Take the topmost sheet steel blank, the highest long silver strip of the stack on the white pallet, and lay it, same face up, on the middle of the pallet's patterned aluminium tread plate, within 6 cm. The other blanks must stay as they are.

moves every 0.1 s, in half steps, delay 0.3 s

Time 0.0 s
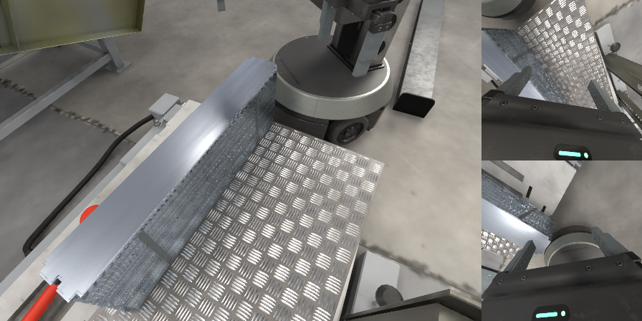C554 R478575447500600500471500596110e480491509 L540562351500600500529500404110e602478352

hold
L497496492497504506500
L494492480494512517500
L489490465489524533500
L486488455484534546500
L486490455483540552500
L488492463480540548500
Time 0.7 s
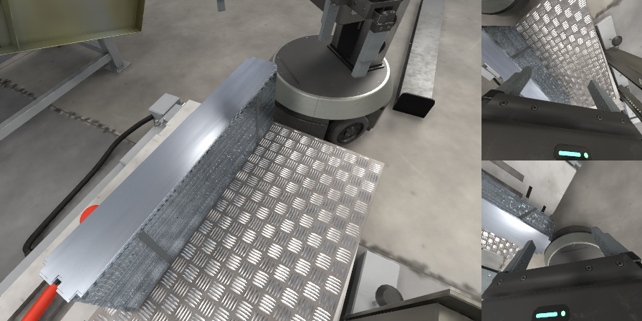C554 R478575447500600500471500596110e480491509 L539561347490599497521499402110e609482350

L490498475482538544500
L489504485481534538500
L489508493483534534500
L490512499483532532500
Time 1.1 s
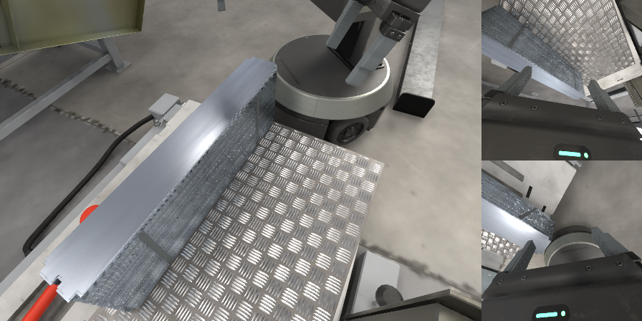C554 R478575447500600500471500596110e480491509 L537560340457590493496490401110e629502344

L490516505483534532500
L489524511483534530500
L486532517481536530500
L480540524479538528500
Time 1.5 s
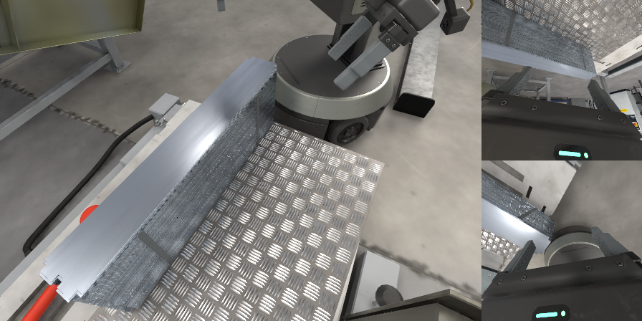C554 R478575448500600500472500596110e480491509 L534562339436577496477476406110e640519343

L471548531476540526500
L463556538474540521500
L446566543469542515500
L428576545465542509500
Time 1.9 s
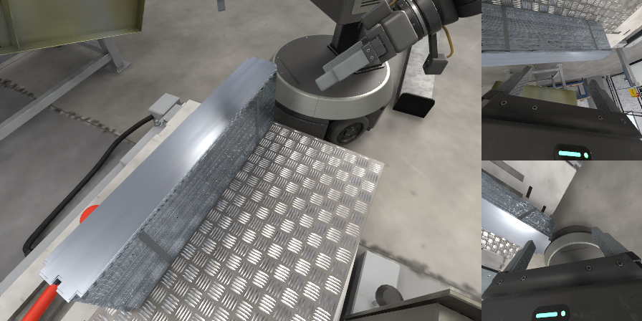C554 R478575447500600500471500596110e480491509 L530570343423563504461457419110e646529345

L407582541460538502500
L395582534457534492500
L388572523456528484500
L385564513458522480500
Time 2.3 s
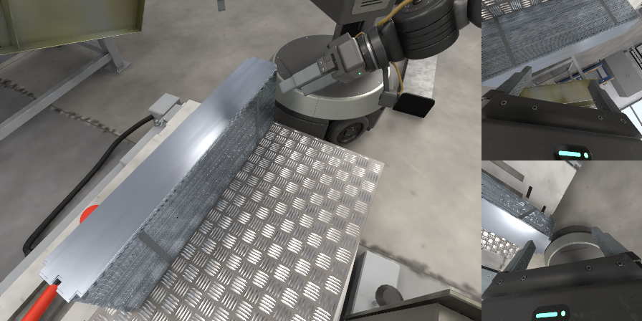C554 R478575447500600500471500596110e480491509 L517584351420559512445438444110e634536336

L384554503460516476500
L383548497459514472500e294544483
L393536492463510473500
L411524488470506477500
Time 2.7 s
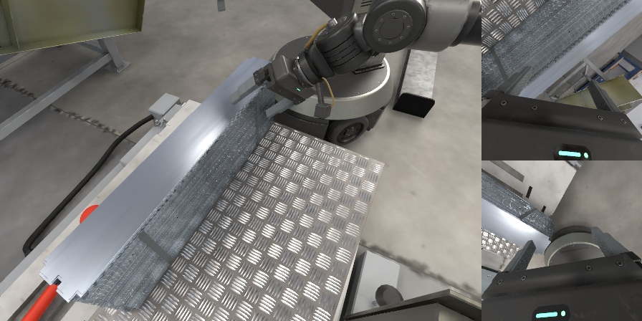C554 R478575447500600500471500596110e480491509 L495597354430571506430434473110e599547324

L445514491480502484500
L473506494
hold
hold
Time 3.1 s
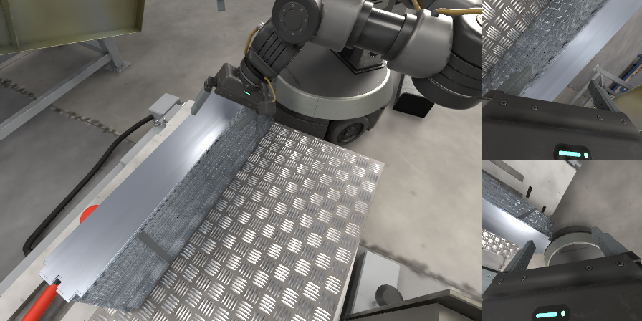C554 R478575447500600500472500596110e480491509 L477603353442581495419442491110e569550325

hold
L493536495
L485572493
L485590491
